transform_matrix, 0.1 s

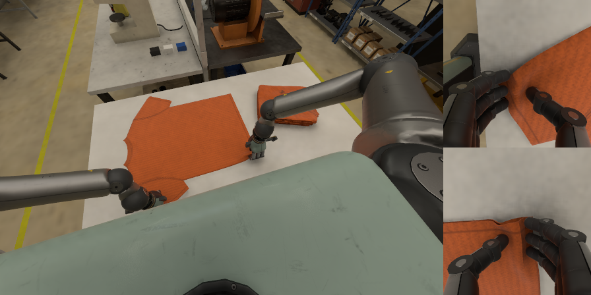R 381 -274 19, 1 0 -100, -100 0 -1, 22, tips 0 -21 145, 23 19 146, 0 19 147, -23 18 146. L 253 221 19, 1 -1 -100, 100 1 1, 23, tips 0 21 145, 23 -18 147, 0 -20 146, -23 -18 147. Base. Camera 113 -18 740, 43 -13 -90, -29 -96 0
right matrix: 0.003 -1.000 0.009 0.381 -1.000 -0.003 -0.002 -0.274 0.002 -0.009 -1.000 0.019; gripper: 0.022; thumb: 0.000 -0.021 0.145; index: 0.023 0.019 0.146; middle: 0.000 0.019 0.147; ring: -0.023 0.018 0.146
left matrix: -0.005 1.000 0.006 0.253 1.000 0.005 -0.007 0.221 -0.007 0.006 -1.000 0.019; gripper: 0.023; thumb: 0.000 0.021 0.145; index: 0.023 -0.018 0.147; middle: 0.000 -0.020 0.146; ring: -0.023 -0.018 0.147
base: 0.000 0.000 0.000

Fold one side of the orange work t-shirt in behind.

right matrix: 0.003 -1.000 0.009 0.384 -1.000 -0.003 -0.001 -0.274 0.001 -0.009 -1.000 0.016; gripper: 0.013; thumb: 0.000 -0.017 0.145; index: 0.023 0.015 0.146; middle: 0.000 0.014 0.147; ring: -0.023 0.013 0.146
left matrix: -0.004 1.000 0.006 0.256 1.000 0.004 -0.005 0.221 -0.005 0.006 -1.000 0.016; gripper: 0.016; thumb: 0.000 0.017 0.145; index: 0.023 -0.013 0.147; middle: 0.000 -0.016 0.147; ring: -0.023 -0.013 0.147
